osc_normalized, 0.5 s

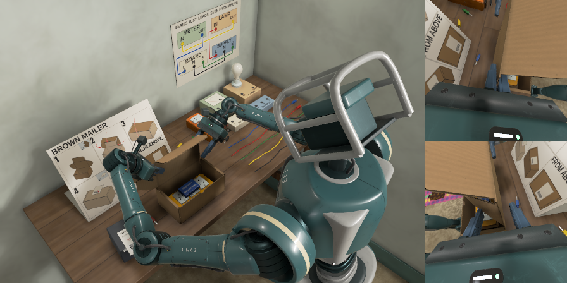R 551 -58 155, 6 81 -59, 100 -7 0, 57. L 574 111 169, -5 -70 -71, -100 7 1, 2. Base. Camera -137 601 1072, 50 -54 -68, -74 -67 -2

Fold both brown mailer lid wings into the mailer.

[0.059, 0.090, -0.003, -0.006, -0.002, 0.004, 0.32, 0.000, 0.000, 0.000, 0.000, 0.000, 0.000, 0.99, 0.000, 0.000, 0.000]
